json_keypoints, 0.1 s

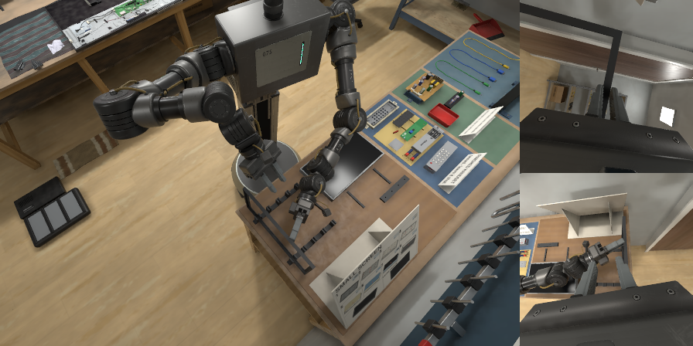R 546 -235 428, 58 27 -77, 41 -91 0, 34. L 673 -234 237, 66 -75 0, 0 0 100, 13. Base. Camera 808 -392 1121, -41 16 -90, 43 90 -3
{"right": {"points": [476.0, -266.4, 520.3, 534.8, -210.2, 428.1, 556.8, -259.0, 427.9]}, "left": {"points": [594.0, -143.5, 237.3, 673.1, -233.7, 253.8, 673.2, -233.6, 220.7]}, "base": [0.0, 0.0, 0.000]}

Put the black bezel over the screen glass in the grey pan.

{"right": {"points": [475.7, -265.9, 520.5, 534.6, -209.7, 428.3, 556.6, -258.5, 428.2]}, "left": {"points": [594.4, -142.2, 277.1, 672.8, -233.1, 291.2, 672.8, -233.0, 262.8]}}
